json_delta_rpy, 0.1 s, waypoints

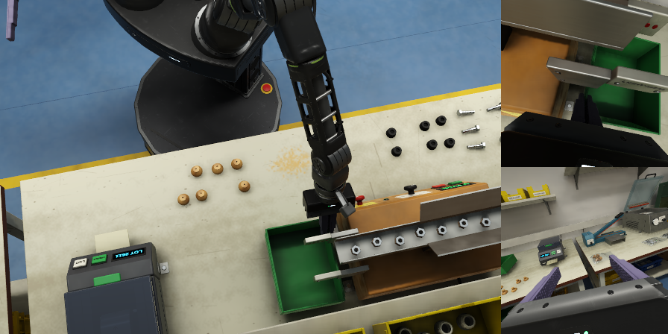R 450 -260 280, 81 51 -28, 54 -84 4, 110. L 364 653 82, 30 29 -91, 69 -72 -1, 4. Camera 704 634 1337, -28 -17 -94, -54 84 1

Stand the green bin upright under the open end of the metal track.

{"right": {"position": {"x": -0.2, "y": 0.5, "z": -0.3}}, "left": {"position": {"x": -4.3, "y": 6.1, "z": -2.3}, "rotation": {"roll": 0.2, "pitch": -0.4, "yaw": 0.9}, "grip": 0.00}}
